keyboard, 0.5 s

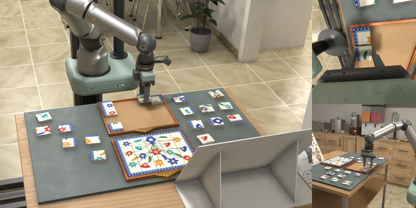R 0 1016 1653, 0 100 0, 30 0 -95, 48. Base. Camera 1069, 2 54 84, 100 -5 0

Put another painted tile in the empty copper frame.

> f9 x10
